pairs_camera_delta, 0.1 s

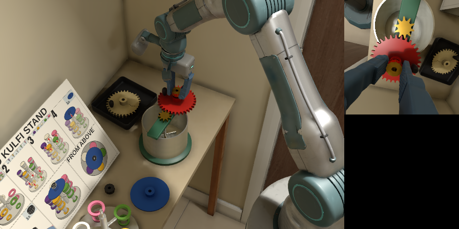R 2 -74 1447, 0 65 76, -86 -39 33, 27. Camera 1234, 0 -65 -76

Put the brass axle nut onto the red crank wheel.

position x=+5 y=-2 z=+5 rotation rx=+0.1 ry=+18.4 rz=+22.4 grip=-27
